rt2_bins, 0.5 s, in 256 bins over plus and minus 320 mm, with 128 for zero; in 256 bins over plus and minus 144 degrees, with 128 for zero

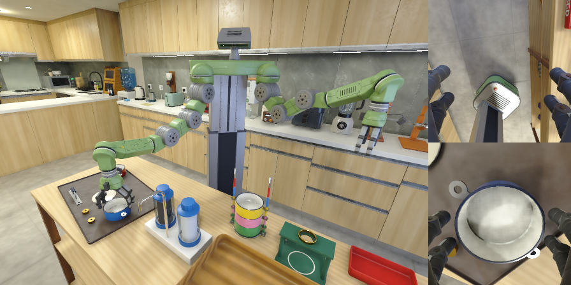R 453 -628 57, -1 1 -100, 13 99 1, 113, tips 18 -64 146, 18 64 147, -18 65 147, -18 -64 146. L 599 426 335, 0 0 -100, 60 -80 0, 115, tips 19 66 147, 18 -65 147, -18 -65 147, -18 65 147. Base. Camera 1241 -318 642, -92 15 -37, 16 99 1

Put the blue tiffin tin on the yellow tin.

0 128 128 123 128 128 128 28 128 128 128 128 128 128 128 128 128 128 128 128 128 128 128 128 128 128 22 128 128 128 128 128 128 128 128 128 128 128 128 128 128 128
